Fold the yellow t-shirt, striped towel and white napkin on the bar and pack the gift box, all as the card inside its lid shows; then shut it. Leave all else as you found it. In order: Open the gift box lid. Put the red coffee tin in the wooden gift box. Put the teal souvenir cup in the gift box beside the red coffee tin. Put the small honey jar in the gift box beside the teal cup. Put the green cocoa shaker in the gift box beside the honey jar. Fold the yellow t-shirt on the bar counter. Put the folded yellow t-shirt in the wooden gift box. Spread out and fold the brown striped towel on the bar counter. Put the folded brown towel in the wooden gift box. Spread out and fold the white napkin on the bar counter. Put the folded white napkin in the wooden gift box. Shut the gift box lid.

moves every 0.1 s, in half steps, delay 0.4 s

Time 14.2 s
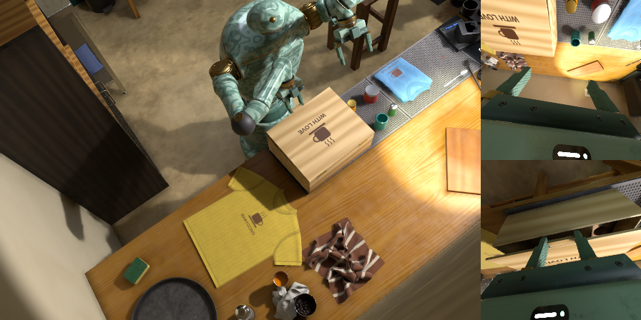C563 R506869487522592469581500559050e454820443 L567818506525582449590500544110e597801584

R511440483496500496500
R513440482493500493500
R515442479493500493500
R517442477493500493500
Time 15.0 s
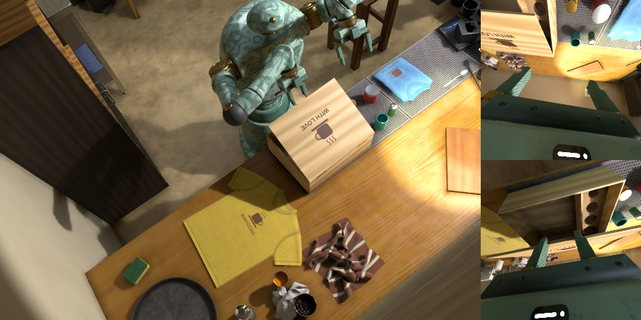C563 R510845481524591466581500559050e448806446 L567818506525582449590500544110e597801584

R520454472493498493500
R518460473494498494500
R518466476496498496500
R515472479494498497500
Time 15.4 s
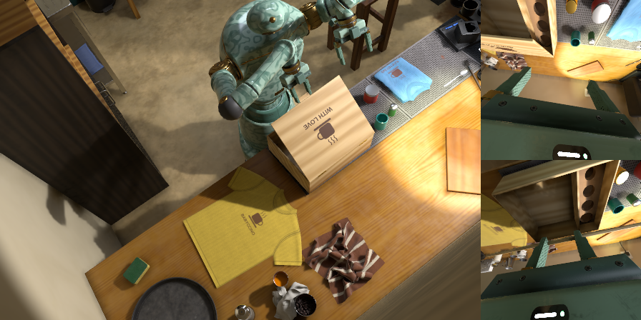C563 R514834475527589462581500559050e446800449 L567818506525582449590500544110e597801584

R511480486496498496500
R507488490
hold
hold
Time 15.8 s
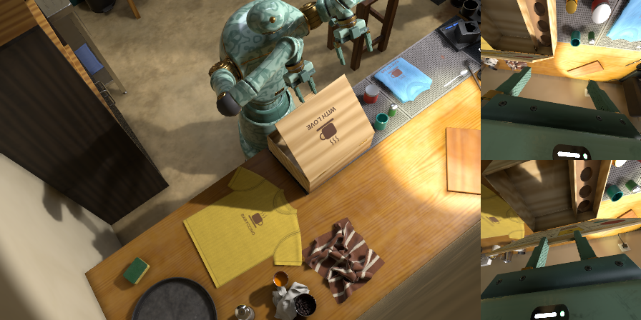C563 R519826469530586459581500559050e445797451 L567818506525582449590500544110e597801584

hold
R506492494497498497500
R513486487496498496500
R518478479494498494500
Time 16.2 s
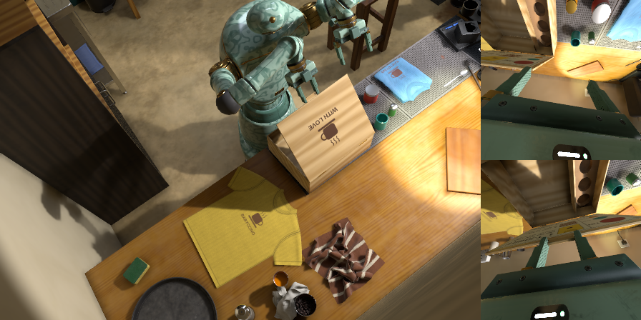C563 R520823467531585458581500559050e445795451 L567818506525582449590500544110e597801584

R524472473493498496500
R528468466493498496500
R532468462494498494500
R534468460493498493500
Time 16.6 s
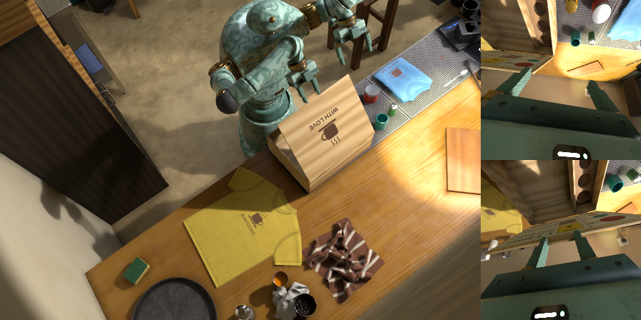C563 R522821465532584456581500559050e445795452 L567818506525582449590500544110e597801584

R535470459493498493500e514504500
R535472456493498493500
R535474456494498494500
R538478456494498494500
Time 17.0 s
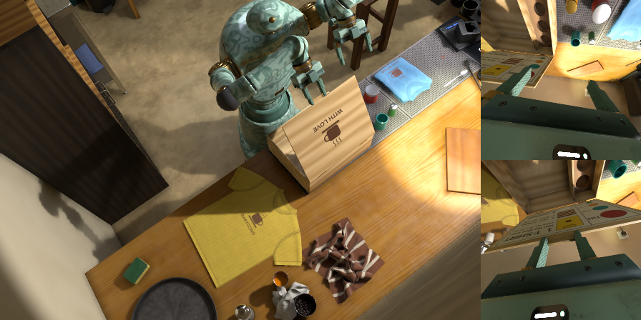C563 R527815457534581452581500559050e446793454 L567818506525582449590500544110e597801584

R538480456493498493500
R539484455493498493500
R539486455493498493500
R539490455494498494500e521506504
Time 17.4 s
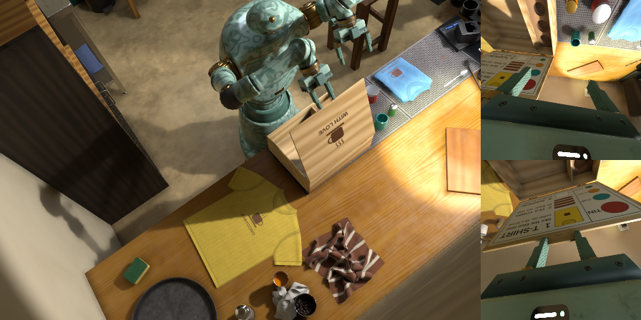C563 R534809448537578449581501559050e449792455 L567818506525582449590500544110e597801584

R539492455494498494500e521508504
R538494456496498493500e523508503
R537498460496498493500e523512500
R532502467496498493500
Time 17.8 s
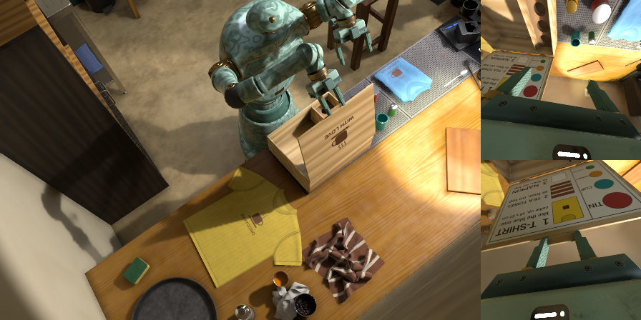C563 R541805438539573445581501559050e453793456 L567818506525582449590500544110e597801584

R528504472497498494500
R524506476499498496500
R521506482499498496500
R518506487
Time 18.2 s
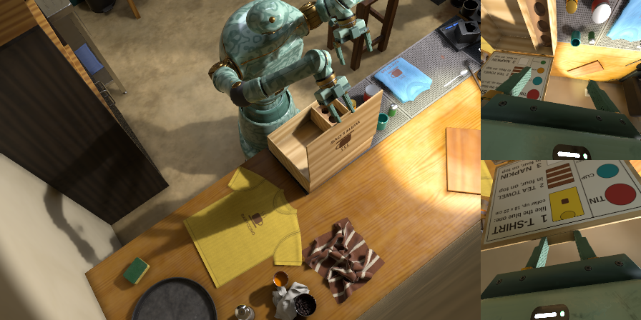C563 R548804429541570442581501558050e458794457 L567818506525582449590500544110e597801584

R514506491500498497500
R511506497
R507506501
hold
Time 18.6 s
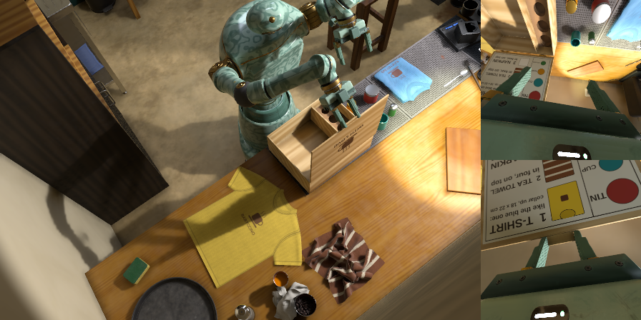C563 R551803424543568440581501559050e461795458 L567818506525582449590500544110e597801584

hold
R506508503
R508510500
R511512497503498497500
R514514497
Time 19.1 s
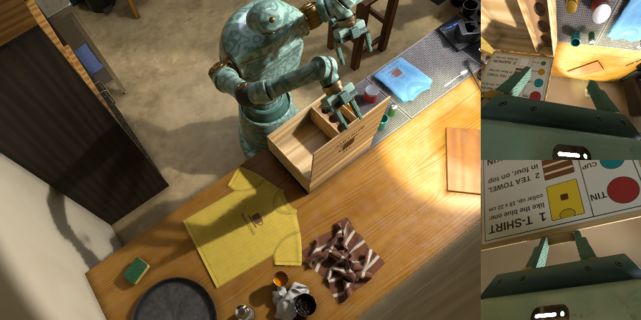C563 R552804422543567440581501559050e462796458 L567818506525582449590500544110e597801584

R516514496
R516516496
R514516494
R501498501500500500500
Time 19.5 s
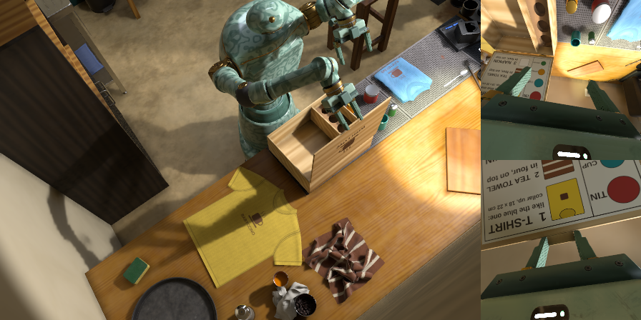C563 R553804422543567439581501559050e463796458 L567818506525582449590500544110e597801584

hold
R497494506
hold
hold
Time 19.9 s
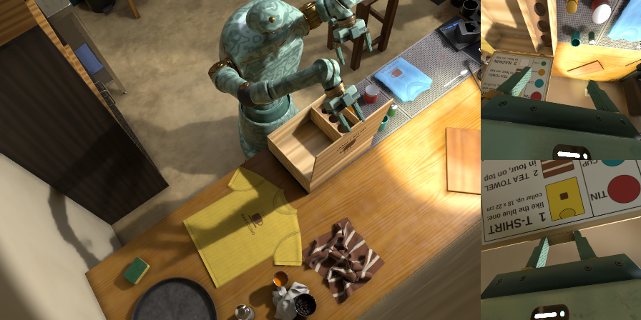C563 R554804420543567439581501558050e464797458 L567818506525582449590500544110e597801584

hold
hold
R499496499
R501498496
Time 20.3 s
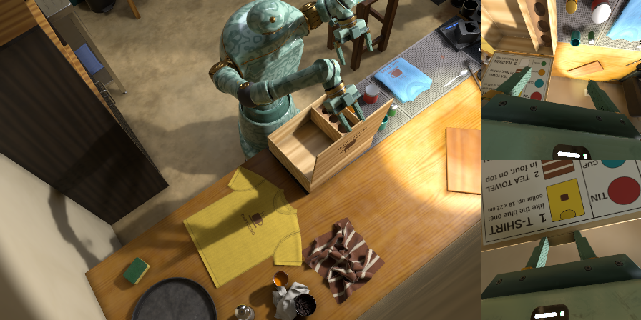C563 R555804420543567439581501559050e464797458 L567818506525582449590500544110e597801584

R504500493
R506502491500500497500
R504502490
R504504490499500496500
R506504489
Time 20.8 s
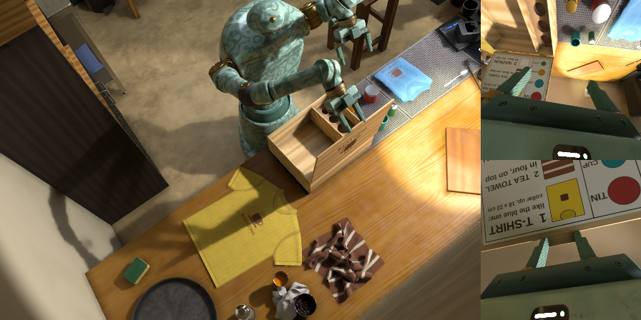C563 R555804420543567439581501559050e464797459 L567818506525582449590500544110e597801584

R506504489
R506504489500500497500
R506504489
R504504490
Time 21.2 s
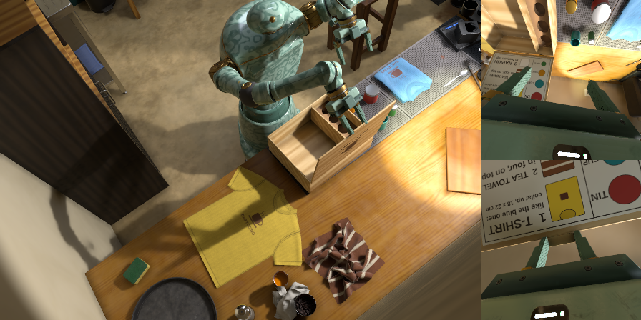C563 R556805418544566439581501559050e466798459 L567818506525582449590500544110e597801584

R504504490500500497500
R506504489
R506506489
R506506489500500497500
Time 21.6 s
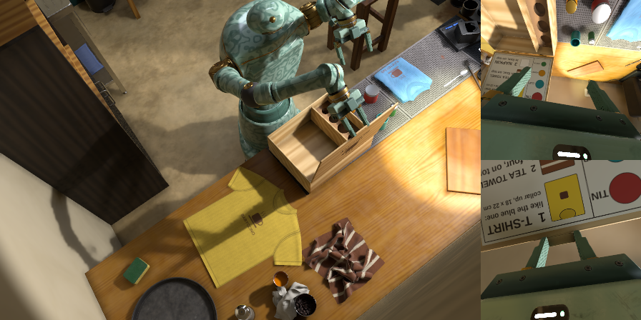C563 R558805416544565438581501559050e467798459 L567818506525582449590500544110e597801584

R504506490
R506506489500500497500e501500501
R507506487
R507508487500500497500
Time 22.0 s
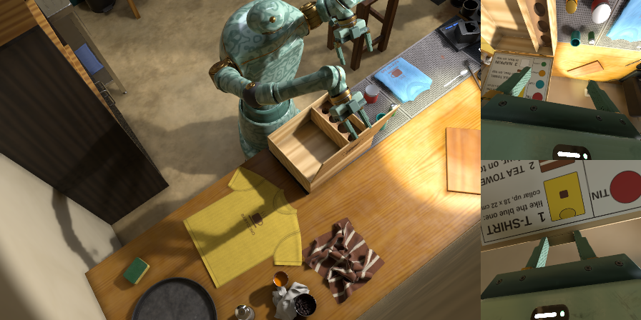C563 R559805414545564438581501559050e469799459 L567818506525582449590500544110e597801584

R507508487
R507508487500500497500
R507510487500500497500
R508510486
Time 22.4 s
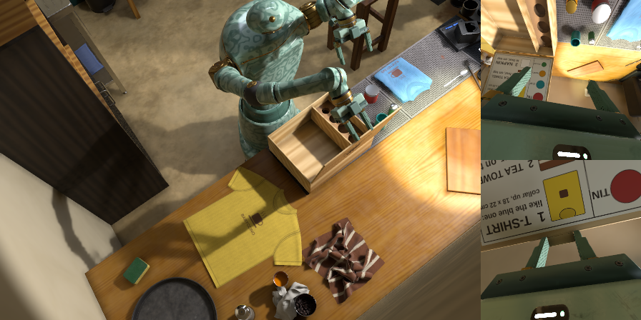C563 R560806412545564437581501558050e470799460 L567818506525582448590500544110e597801584

R508510486500498497500
R507510487
R508512489500498497500
R508512489
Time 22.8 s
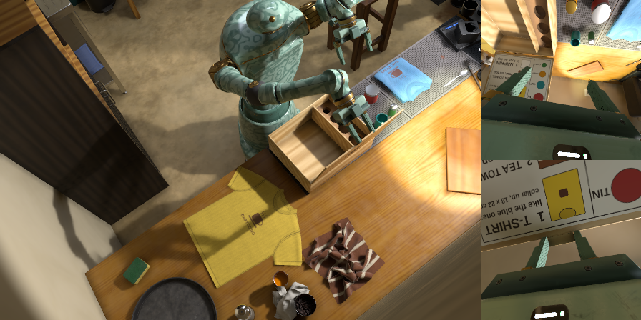C563 R562806410545562436581501558050e471800461 L567818506525582448590500544110e597801584

R497498500500500500500
hold
hold
hold
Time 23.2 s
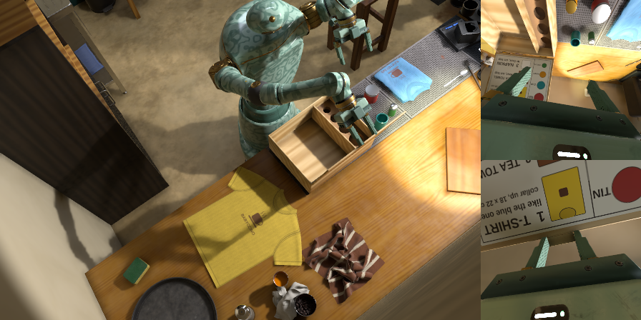C563 R563807408546561435581501558050e473801461 L567818506525582448590500544110e597801584

R500500500
hold
R500500500500500500525
hold
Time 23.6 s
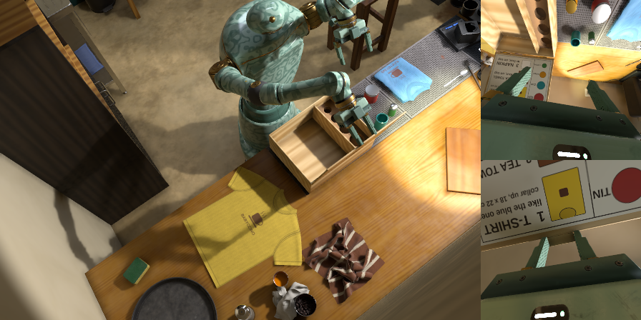C563 R563806408545561435581501558050e473801462 L567818506525582449590500544110e597801584

hold
hold
hold
hold
R492492511500500500508
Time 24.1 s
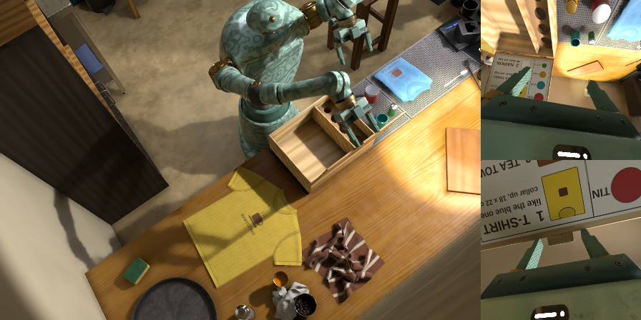C563 R563806409545561435581501558075e473801462 L567818506525582448590500544110e597801584

R480482526501498499517
R463476543
R449480554501496501503
R441496562503496503500
R435510565503496503504
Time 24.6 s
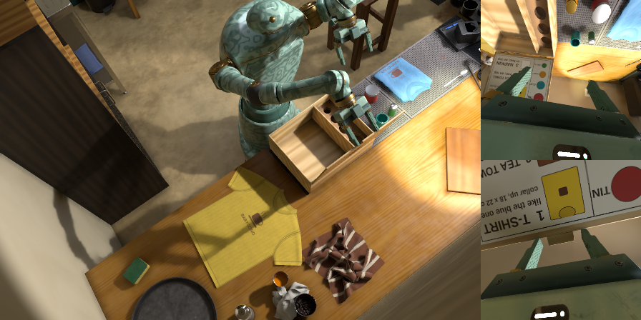C563 R562805410545561435582501558090e472800461 L567818506525582449590500544110e597801584

R431518564504494501500
R431520564506494503503
R431520564504494504500e435500483
R432520565504494504503e442500487
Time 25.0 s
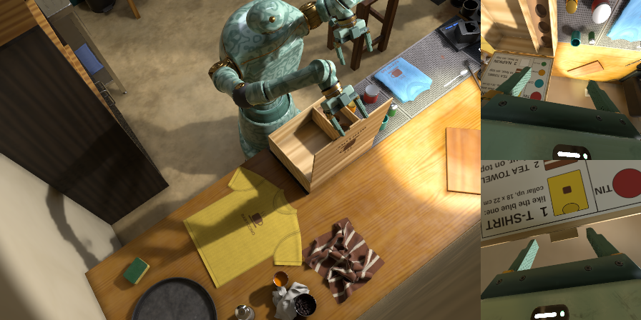C563 R551803421547562437580500560099e460795457 L567818506525582448590500544110e597801584

R432520565e443500492
R431518564503496503504
R431520564504494504500
R434518561504494504500
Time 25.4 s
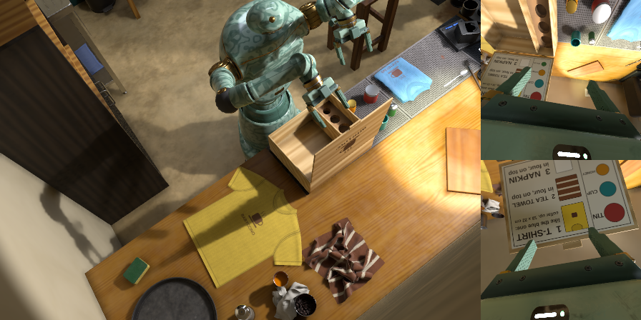C563 R537807433549564440578500563105e444794452 L567818506525582449590500544110e597801584

R445516553
R462512538503498503500
R479508521
hold
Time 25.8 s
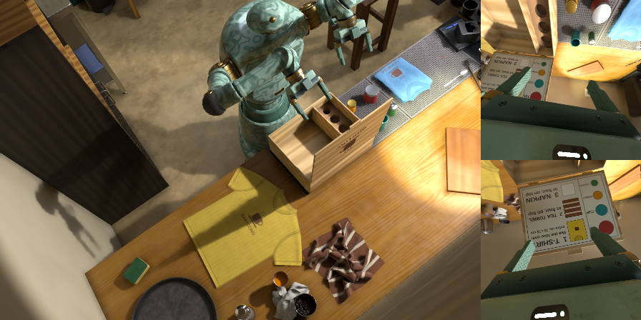C563 R523810446550566443575500566109e432794451 L567818506525582449590500544110e597801584

hold
hold
L507516504506498503500
L516538504511494506494
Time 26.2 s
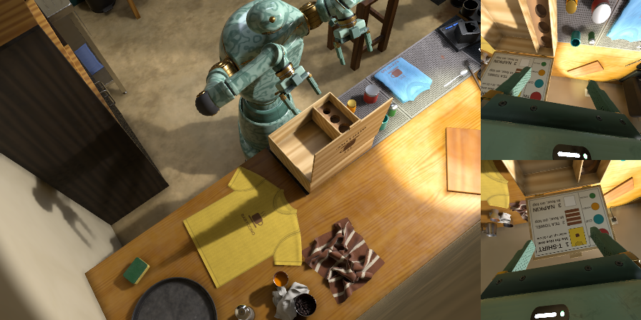C563 R516812452550567445574500567109e426794451 L567818506525582449590500544110e597801584

L527562507517492511500
L533578510523490514495
L535584513526488514500
L535586513527488515496
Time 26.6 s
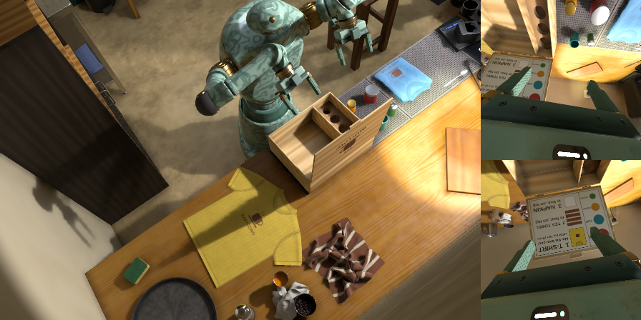C563 R516812452550567445574500567109e426794451 L568820506524584451589500545110e597801584

L535586513527488515500
L534582511526488514500
L527566510520490511500
L521548507514492508500
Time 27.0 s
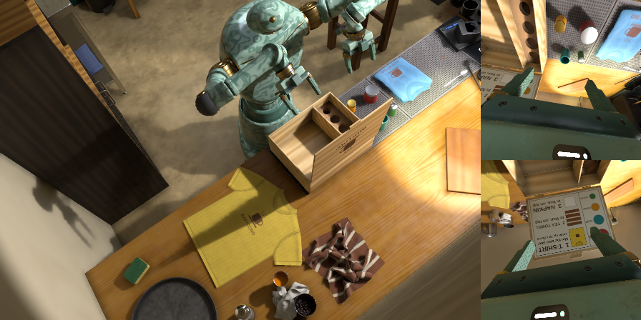C563 R516813452550567445574500567109e426794451 L575837508519592467586501552097e600807584

L510524504507496504500
L503506503503500500497
L499498501500500500497
hold
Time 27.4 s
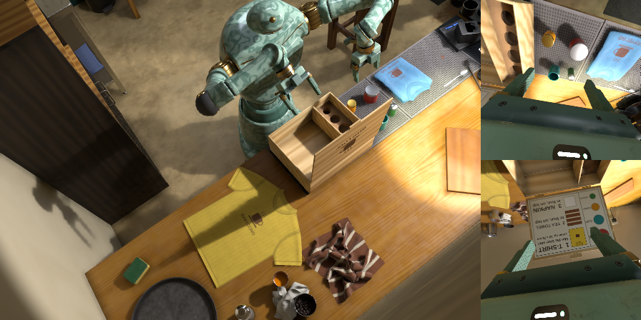C563 R516813452550567445574500567109e426794451 L581853510511598484581500558097e603814583

hold
hold
hold
hold
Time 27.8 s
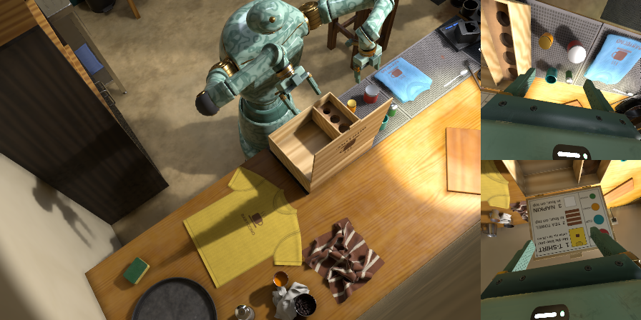C563 R516812452550567445574500567109e426794451 L582855511510599486581500559094e603816583

L499498501
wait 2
L503510503
L510526507499500499497
L517544511
L523558514499500499496
L526562514
L526564514499500499500
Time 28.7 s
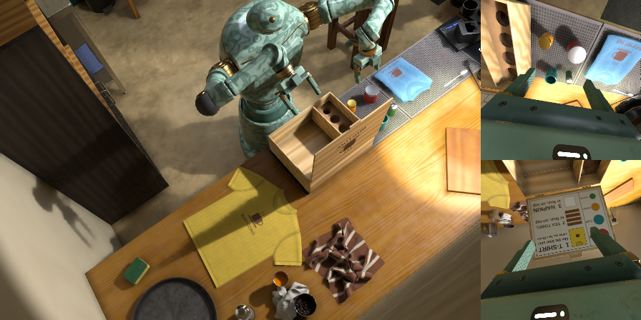C563 R516813452550567445574500567109e426794451 L582856511510598486581500559094e603816584

L524562515499500499500
L523564514497502497496
L521564513
L518564513499500499500
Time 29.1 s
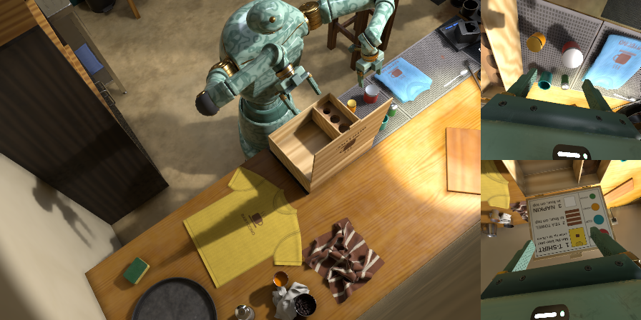C563 R516813452550567445574500567109e426794451 L587868513511598485581500559089e605822588

L511564508
L504564504
L500554500
L500540500
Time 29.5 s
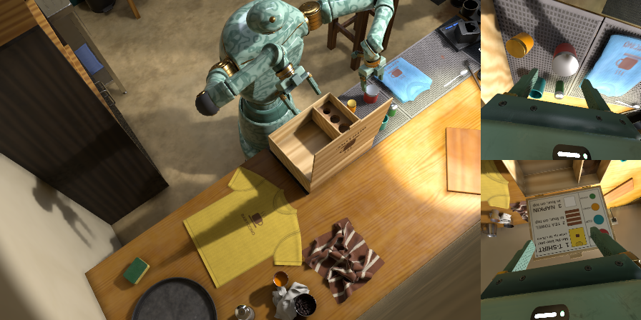C563 R516813452550567445574500567109e426794451 L592882516512598484581500558085e606829594

L500520500
L499506501
hold
hold
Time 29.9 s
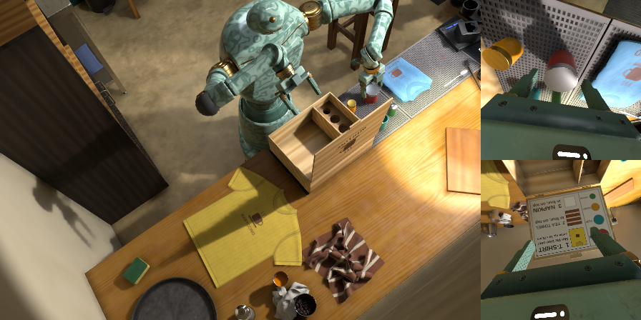C563 R516813452550567445574500567109e426794451 L593894517512598484581500559085e606835595

L500498500500500500495
hold
L500500500500500500495
L499500501
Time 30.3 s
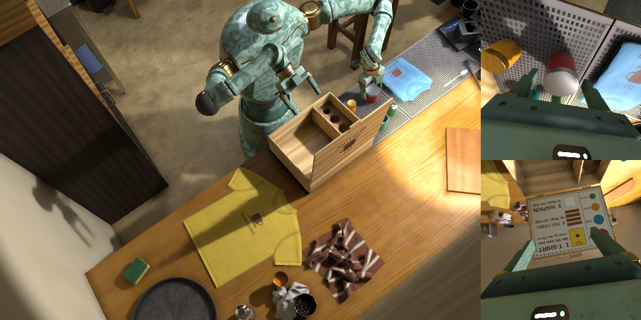C563 R516813452550567445574500567109e426794451 L593896517512598484581500559085e606836595

L499500501500500500495
hold
L500498500500500500495
hold
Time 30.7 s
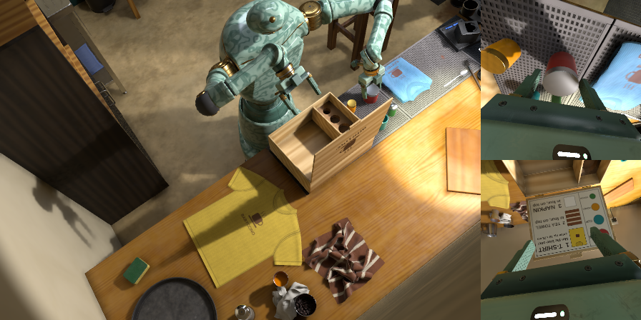C563 R516813452550567445574500567109e426794451 L593896517512598484581500559075e606836595

L499498501500500500495
hold
L499498501500500500495
hold
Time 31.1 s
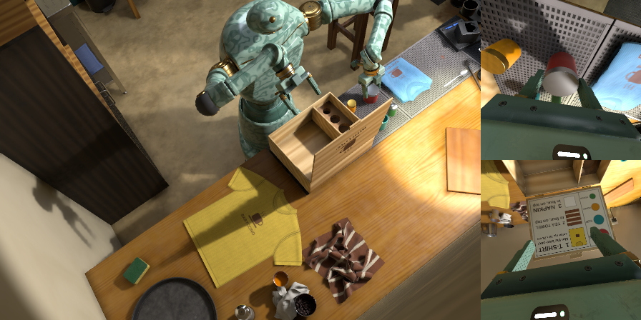C563 R516813452550567445574500567109e426794451 L593896517512598484581500559065e606836595

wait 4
L500480500
L500460500
L499434501
L499416501
L499408501
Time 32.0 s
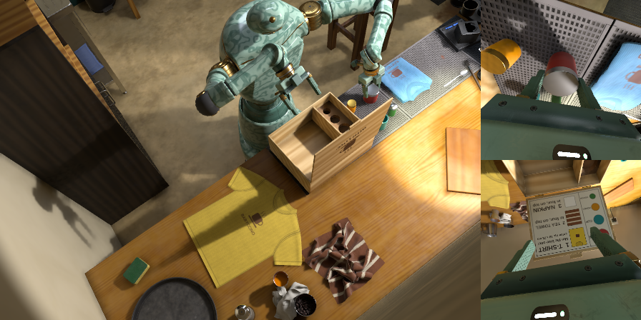C563 R516813452550567445574500567109e426794451 L593896517512598484581500559061e606836595

L497410497
L491418480
L483428460
L476444442
